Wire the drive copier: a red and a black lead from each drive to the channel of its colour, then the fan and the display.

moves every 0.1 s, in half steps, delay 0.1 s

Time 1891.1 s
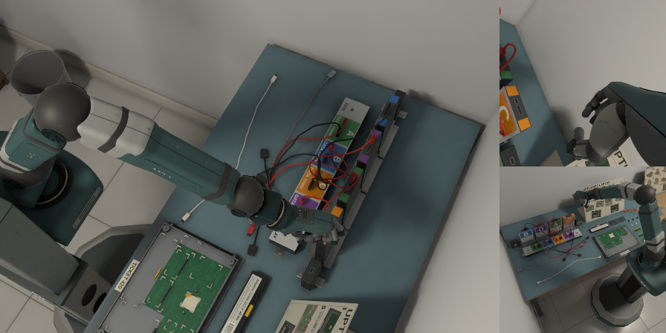C563 R519792353519596479598480495012t518528606i518566608m506543574e409698381

B561500499
B565500499
B568500499
B569500500
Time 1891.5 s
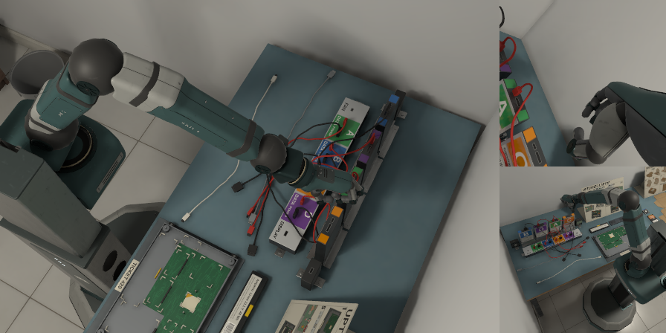C563 R531792377519596479598480495012t518528606i518566608m506543574e422698405

B570500500
R500500500 B568500499
B565500499
B560500499
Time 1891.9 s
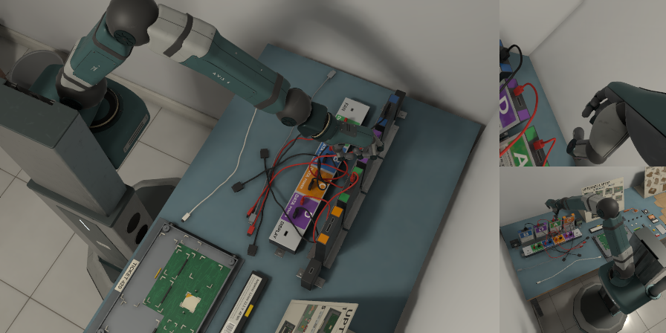C563 R544792403519596479598480495012t518528606i518566608m506543574e435698431

B554500500
B546500500
B538500500
B529500499
